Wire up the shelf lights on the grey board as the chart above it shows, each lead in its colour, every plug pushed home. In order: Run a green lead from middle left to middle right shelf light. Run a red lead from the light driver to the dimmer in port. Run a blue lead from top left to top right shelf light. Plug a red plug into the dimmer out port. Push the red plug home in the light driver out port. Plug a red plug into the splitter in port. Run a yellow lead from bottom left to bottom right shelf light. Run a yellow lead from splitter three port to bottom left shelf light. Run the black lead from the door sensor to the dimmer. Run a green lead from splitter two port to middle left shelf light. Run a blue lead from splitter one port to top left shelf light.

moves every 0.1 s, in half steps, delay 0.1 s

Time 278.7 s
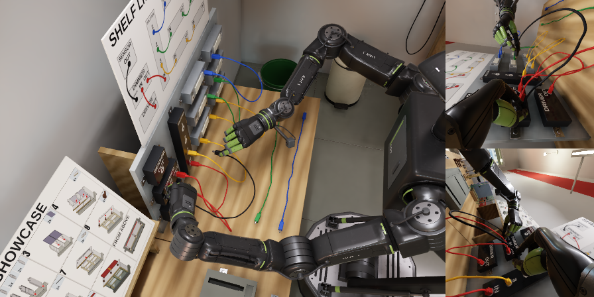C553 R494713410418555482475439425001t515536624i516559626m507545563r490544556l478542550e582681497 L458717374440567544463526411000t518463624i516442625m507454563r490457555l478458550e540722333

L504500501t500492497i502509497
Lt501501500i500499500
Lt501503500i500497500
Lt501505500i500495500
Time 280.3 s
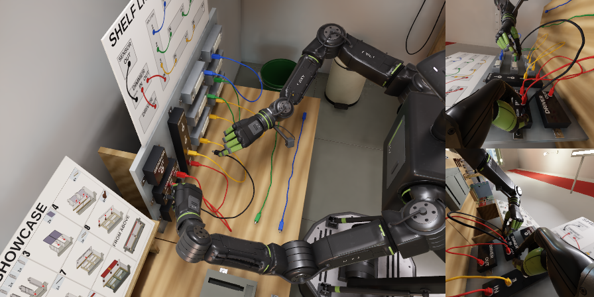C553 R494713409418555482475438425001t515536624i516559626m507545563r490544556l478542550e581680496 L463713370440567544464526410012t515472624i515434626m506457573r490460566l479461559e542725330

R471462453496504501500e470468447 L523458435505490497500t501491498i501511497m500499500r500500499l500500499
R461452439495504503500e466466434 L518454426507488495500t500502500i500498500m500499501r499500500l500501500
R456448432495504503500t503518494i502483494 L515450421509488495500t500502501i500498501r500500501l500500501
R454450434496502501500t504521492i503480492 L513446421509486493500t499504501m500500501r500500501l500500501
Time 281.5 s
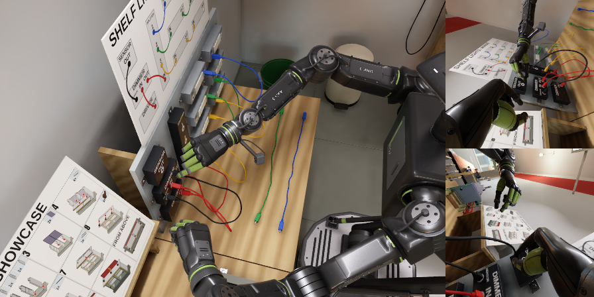C553 R468692378419554476479436426000t516537624i516559626m507545563r490544556l478542550e567673461 L470689333438567540488543410007t515469624i515437626m506456575r490460566l479461560e543715313

R504498501t502515495i503485495
hold
Ri498484493
Rt504515495i500484494m500500501
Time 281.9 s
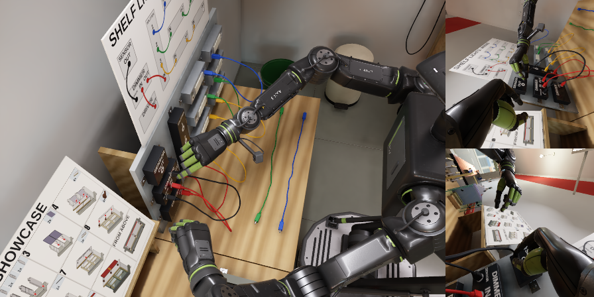C553 R468692378420554475479436426000t515537624i518559626m507545562r490543555l478542550e567674461 L471689333438567540488543410007t515469624i515437626m506456575r490460566l479461560e543715312

R503498505
R505498505 L503498505
hold
R504496503 L504496503
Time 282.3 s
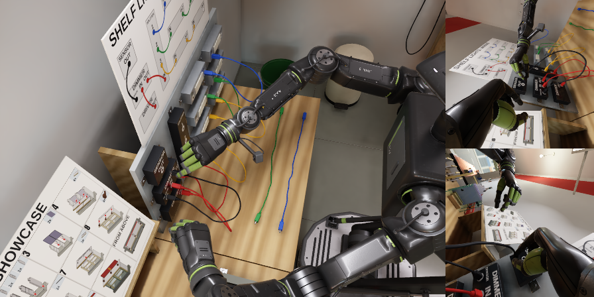C553 R468692379420554475479436426001t516536624i517559626m507545563r490543555l478542550e567674461 L471689333438567540488543410007t515469624i515437626m506456575r490460566l479461560e543715313

hold
hold
hold
R500496502500498500500
R493496505
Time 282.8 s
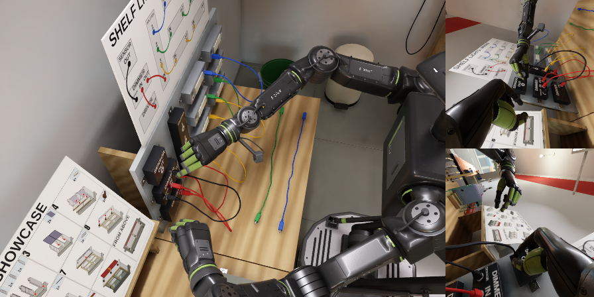C553 R468691379420554475480436426001t516536624i517559626m507545563r490543555l478542550e567674461 L471689333438567540488543410007t515469624i515437626m506456575r490460566l479461560e543715313

R489496506498496498500
R487498506498494498500
R489498508
R493498507
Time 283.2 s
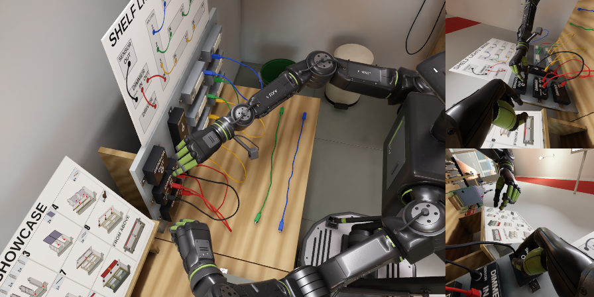C553 R465692380421555472481436426001t516536624i517559626m507545563r490543555l478542550e566678459 L471689333438567540488543410007t515469624i515437626m506456575r490460566l479461560e543715313

R495496505
R497496504
R497498504500498502500
R495498507
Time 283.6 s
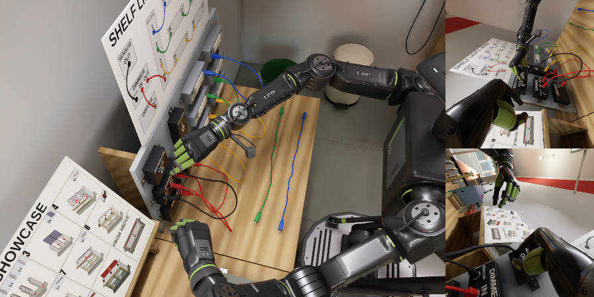C553 R463691380421555472482436426001t516536624i517559626m507545563r490543555l478542550e565679458 L471689333438567540488543410007t515469624i515437626m506456575r490460566l479461560e543715313

R494498509500498502500t503519492i502482493
R492498511502496502500t504523491i503479491
R492500511502498502500t504525489i504476489
R492500511t503527487i504473487
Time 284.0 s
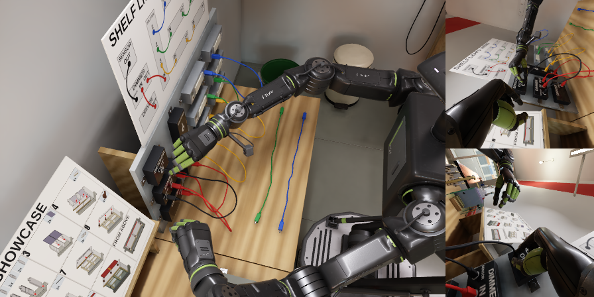C553 R463691380421554470485436425000t518537624i518559626m507545563r490543555l478542550e565682457 L471689333438567540488543410007t515469624i515437626m506456575r490460566l479461560e543715313

R494500509500500502500t502530486i503470485
Rt503531485i506469485
hold
hold
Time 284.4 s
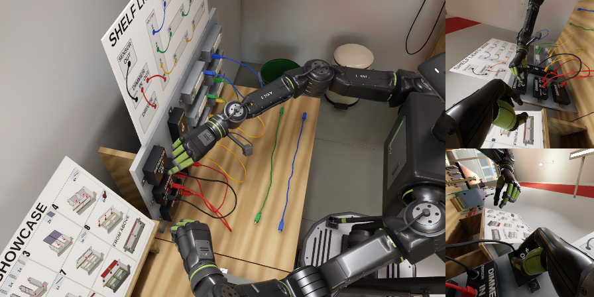C553 R463691380421553469487436424000t518538624i516559626m507545563r490543555l478542550e565683457 L471689333438567540488543410007t515469624i515437626m506456575r490460566l479461560e543715313

hold
R494500511500500502500
R494500513501498504500
R492502515501496506500
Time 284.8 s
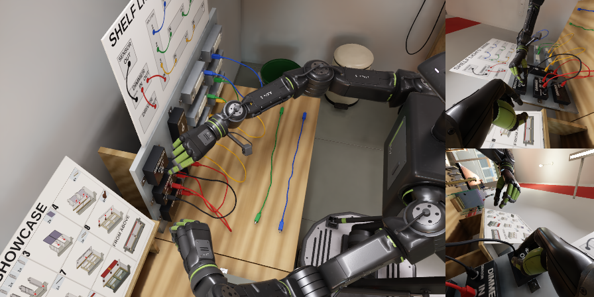C553 R462691380421552467489436424000t518538624i516559626m507545563r490543555l478542550e564684457 L471689333438567540488543410007t515469624i515437626m506456575r490460566l479461560e543715313

R487502516
R485502516502500502500t501530485i506468484
R483502516
R481502517
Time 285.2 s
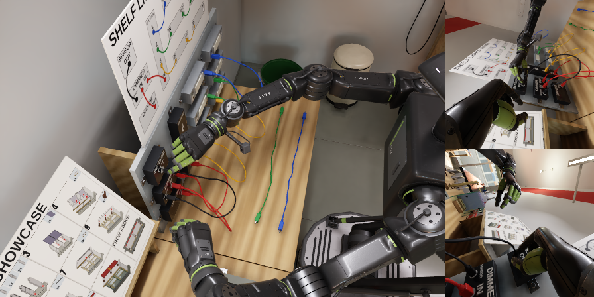C553 R462691381421551465493436423000t519538624i516559626m507545563r490543555l478542550e564686455 L471688333437567540488543410007t515469624i515437626m506456575r490460566l479461560e543715313

R481502519
R485502518
hold
hold
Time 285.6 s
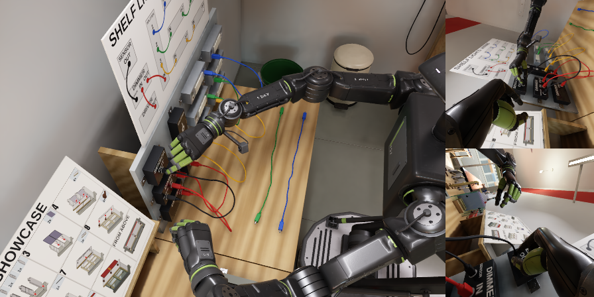C553 R461691381421551465493436423000t519539624i516559626m507545563r490543555l478542550e564687454 L471688333437567540488543410007t515469624i515437626m506456575r490460566l479461560e543715313

Rt499529486
hold
R490500515
R496500510
R501500504
R506498499
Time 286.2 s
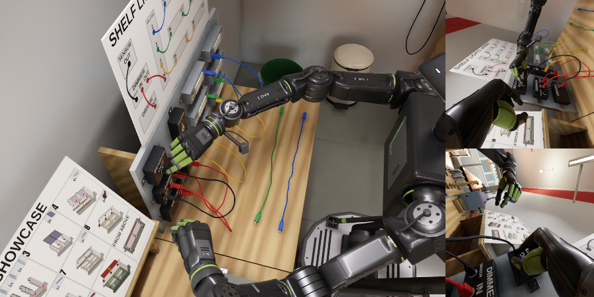C553 R461691381421551466492436423000t518538624i516559626m507545563r490543555l478542550e564686456 L471689333438567540488543410007t515469624i515437626m506456575r490460566l479461560e543715313

R508498499t499515494i503482493
R506498499t501500500i501500500
Rt501498500i500502500
Rt501496500i499504500
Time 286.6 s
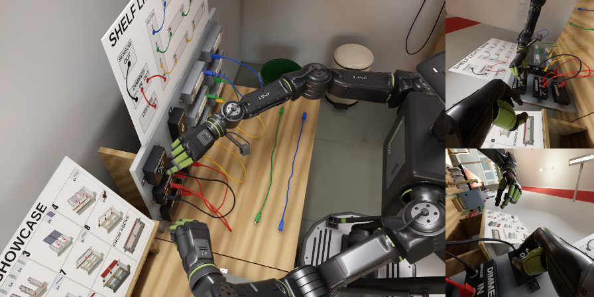C553 R461691380420551467491436423001t517537624i516561626m507545563r490543555l478542550e564686457 L470689334438567540488543410007t515469624i515437626m506456575r490460566l479461560e543715313

Rt500490500i499508499m500500502r500499502l500499501
Rt499490500i499508499m500501504r500496504l500499503
Rt498493500i500504499m500499505r500499505l501498506
Rm499498507r500497505l501499504
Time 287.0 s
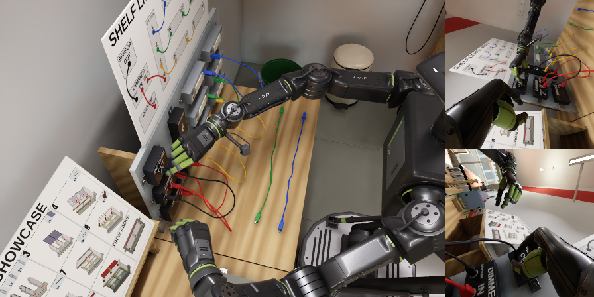C553 R462691380421551467491436423014t517528624i515569625m507545565r490541558l478541552e564685457 L471689333438567540488543410007t515469624i515437626m506456575r490460566l479461560e543715313

R508494503m499499506r500500506
R514490504m499501504l500500502
R526486504t499500500m500500502r500501503
R540480504498502500500m500500502r500500502 L506496501500498502500
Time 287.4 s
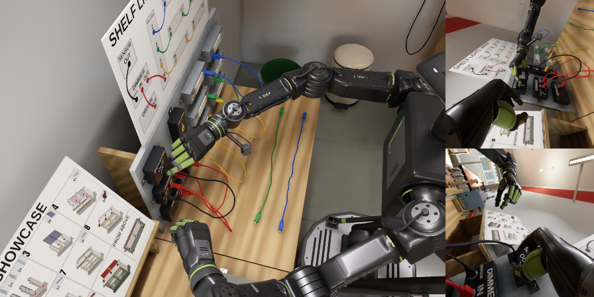C553 R463690380421551467491436423015t516526624i515569625m506544572r490540564l479540556e565683460 L471689333438567540488543410007t515469624i515437626m506456575r490460566l479461560e543715313

R555476499496506501500t499504500i500497500m500499503l500499503 L516490501501494504500
R571482489493512503500m500500502 L533482497503488507500e509530506
R586488479491520503500i500497500e524432526 L548474491507482509500e516540503
R596494471488528502500i500496500e524424504 L560470489510478512500e521546497
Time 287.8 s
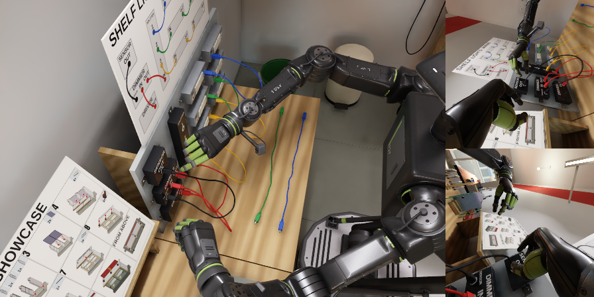C553 R476687379418549471487433427010t515529624i515567625m506543574r490540566l478539559e569672470 L475686333432564537492544410007t515469624i515437626m506456575r490460566l479461560e546721313

R601498465485532504500t500502500i500498500e517438484 L569466489510476514500e523546498
R603500466485532504500t501512497i501488497m500500498r500500498l501501498e507456467 L571466489510474514500e520540499
R595504479490532500500t500499500i499500500m500501500r499500500l501500500 L563472496508474511500t500502500i500498500e518534503
R583514497494532497500i499502501m500500501 L552484506505476509500
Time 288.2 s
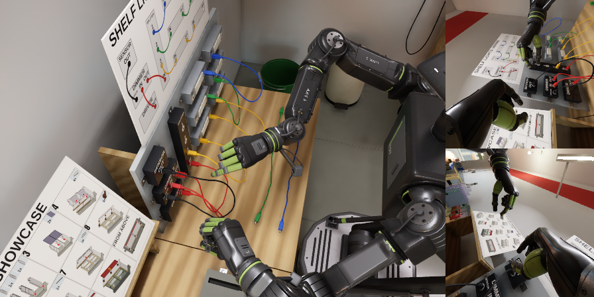C553 R498687373411544486473425439001t515536623i516560624m506543573r490540565l479539559e572661465 L489679330420554527505550414008t515469624i515437626m506456575r490460566l479461560e550731313

R569522523499532492500i499506502m500500501r500500501l500500501 L533500520499476506500
R551534551504530486500 L517518533492476501500
R539542571509528483500e510486514 L508530542488476498500
R534546580509526481500e511488520 L505536545488476498500
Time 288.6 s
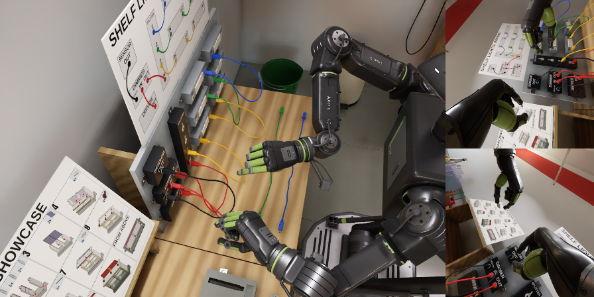C553 R511693382414550507454428447009t515529624i515564626m506544574r490540566l479539559e574658465 L495681334415552510520548414010t515471624i515436626m506456575r490460566l479461560e554738315

R534546580509526479500e510492524 L503538545488476496500
R531548582511528480500e508498524 L501538545488476496500
R531548582511528480500e507502521 L503538545488476496500
R532548580509526479500e506502523 L503538547486476496500
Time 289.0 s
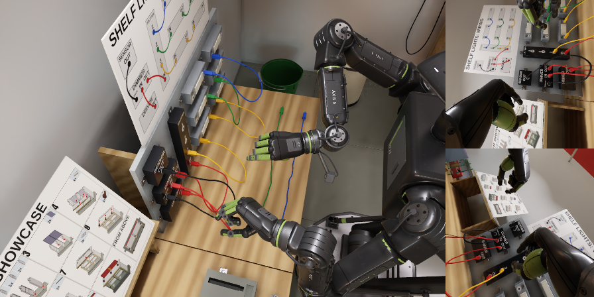C553 R518705401425561527435440453010t515529624i515564626m506544574r490540566l479539559e576657471 L495690343417554489537539416010t515471624i515436626m506456575r490460566l479461560e557743319

R531548582509526479500e506504523 L501538547486476496500
R531548584511528480500e504508523 L501538547488476496500
R531546584511528480500e506510525 L509538546488478496500
R533540584509526481500e510508528 L519540548491478494500
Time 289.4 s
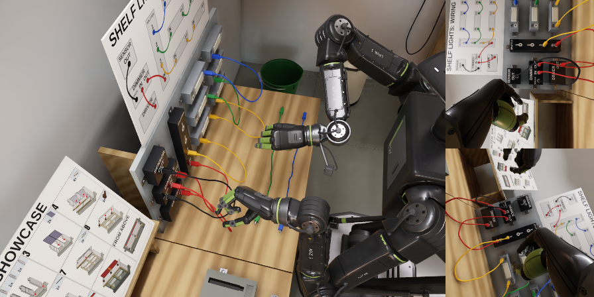C553 R525716421443568546418455464010t515529624i515564626m506544574r490540566l479539559e577659477 L495700352423555469553530421010t515471624i515436626m506456575r490460566l479461560e558747325

R537534587509526481500e515504533 L531542549495478491500
R540528590509528483500 L541542549498478489500
R542524590509528483500 L547542550498480488500
R540522590509528481500e522504538 L551544551498480486500
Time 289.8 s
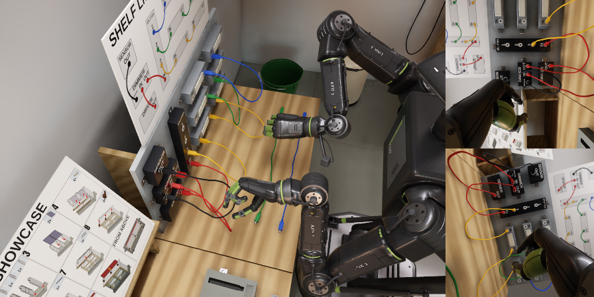C553 R534723441463570560407468480010t515529624i515564626m506544574r490540566l479539559e581660486 L502710363433559455568523430010t515471624i515436626m506456575r490460566l479461560e559750334

R540524591509528481500e526502541 L551544551500480486500
R540524591509528483500e526508541 L549544550500478486500e521520572
R540524591509528483500e526510541 L549546550498478486500e551534601
R540524591509528483500e528510539 L549546550498480486500e571538611
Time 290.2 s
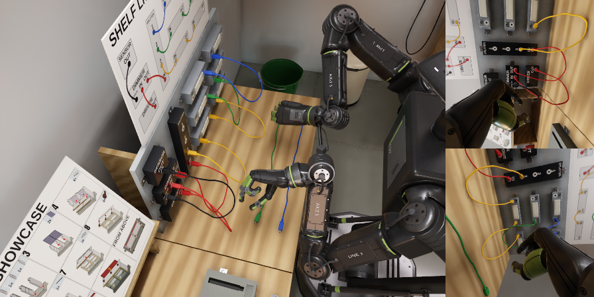C553 R543729462486569571402482498010t515529624i515564626m506544574r490540566l479539559e587661495 L513721373448565445580515442010t515471624i515436626m506456575r490460566l479461560e565755351

R538524589509528483500 L547546548500480488500e572530593
R537526587509528483500 L545546546498480488500e566522569
R528536579504524486500 L533554532498484488500e550518530
R514550565498518489500 L514568514500490490500e529520482
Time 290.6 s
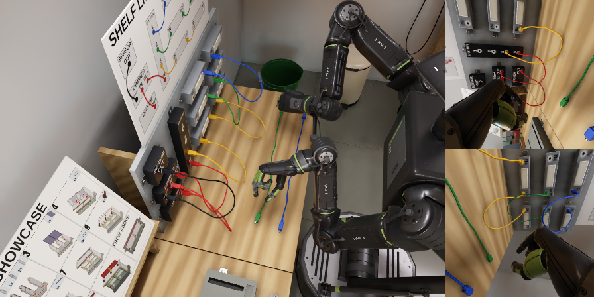C553 R552735482510565575402494519010t515529624i515564626m506544574r490540566l479539559e594665504 L523732384463569438589506454010t515471624i515436626m506456575r490460566l479461560e579760366

R501562547495514493500 L496580497499496492500e511522443
R489572531492510497500 L486584488499502494500e509522429
R487564518492504501500 L484572485e517520444
R492544511 L489548492500502498500
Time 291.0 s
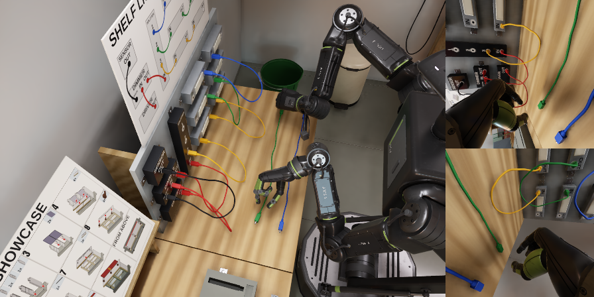C553 R552750492521568570404500528010t515529624i515564626m506544574r490540566l479539559e594674508 L522750384469570436590500456010t515471624i515436626m506456575r490460566l479461560e582765353

R497524506498500502500 L494524497
L498508498
hold
hold
